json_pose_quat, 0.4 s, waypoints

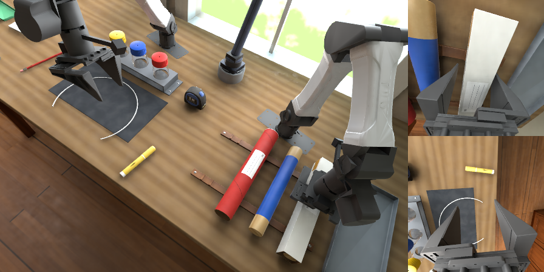R 453 -47 196, 10 33 -94, 92 33 21, 75. L 187 473 24, -5 -1 -100, -20 98 0, 72. Camera 620 388 646, -44 -34 -83, -69 71 8
{"right": {"position": [0.453, -0.047, 0.196], "rotation": [0.050, -0.557, -0.813, -0.166], "gripper": 0.075}, "left": {"position": [0.187, 0.473, 0.024], "rotation": [0.023, 0.100, -0.995, 0.003], "gripper": 0.072}}

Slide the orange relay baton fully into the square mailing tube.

{"left": {"position": [0.191, 0.476, 0.076], "rotation": [0.016, 0.100, -0.995, -0.003]}}
